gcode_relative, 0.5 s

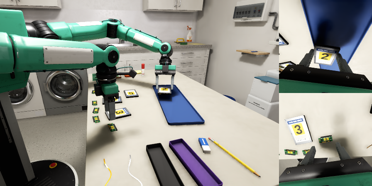R 500 241 869, 1 0 -100, 87 -50 0, 63. L 514 638 853, 21 -36 -91, 88 48 1, 69. Camera 908 -124 1163, -55 74 -38, 80 60 0

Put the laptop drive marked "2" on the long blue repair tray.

T1 G91 G1 X0.3 Y-0.4 Z0.0
T2 G91 G1 X-5.8 Y47.6 Z-2.0 A-0.1 B-0.3 C9.1 S59.7
